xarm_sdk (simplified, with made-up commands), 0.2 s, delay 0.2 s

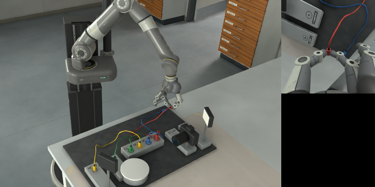R 378 457 131, 7 11 -99, -75 -66 -12, 6, tips 0 -15 175, 30 95 176, 0 14 177, -30 104 172. Base. Camera 1839 -154 1285, -79 23 -57, 25 97 4
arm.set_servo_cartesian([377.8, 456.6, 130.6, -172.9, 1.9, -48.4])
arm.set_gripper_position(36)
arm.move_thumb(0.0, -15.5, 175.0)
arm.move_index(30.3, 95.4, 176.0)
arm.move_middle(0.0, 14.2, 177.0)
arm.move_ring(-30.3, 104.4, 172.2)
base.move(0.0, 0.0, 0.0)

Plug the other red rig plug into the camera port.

arm.set_servo_cartesian([407.9, 455.2, 132.3, -172.7, -15.1, -46.6])
arm.set_gripper_position(0)
arm.move_thumb(0.0, 20.3, 154.1)
arm.move_index(30.3, 94.5, 176.4)
arm.move_middle(0.0, -37.7, 139.1)
arm.move_ring(-30.3, 100.5, 173.7)
